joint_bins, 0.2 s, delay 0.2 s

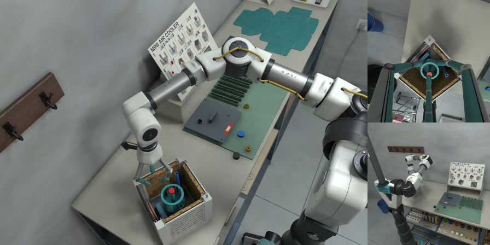R joints 103 4 -108 69 -72 77 -13, 552 137 266, 3 4 -100, -27 -96 -5, 44, tips 0 -28 199, 25 14 199, -25 15 199. Torso joints 492. Base. Camera 145 506 1217, 36 -52 -78, -87 -49 -7

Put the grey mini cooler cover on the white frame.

128 153 125 145 122 127 79 65 128 128 128 128 128 128 128 128 128 129 128 128 128
